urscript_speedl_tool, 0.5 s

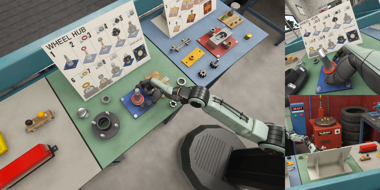R -2 660 272, -77 58 -29, -34 1 94, 45, tips 19 12 149, 19 100 150, 8 52 87, -13 48 78. Camera 709, 1 92 39, 100 -1 0

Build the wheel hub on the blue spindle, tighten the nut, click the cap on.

speedl(in_tool([-0.065, -0.008, -0.115, -0.47, -0.06, 0.38]), a=5)
rq_move(170)
set_thumb([0.001, 0.011, 0.000])
set_index([0.001, -0.011, 0.000])
set_middle([0.000, 0.000, 0.000])
set_ring([0.000, 0.000, 0.002])
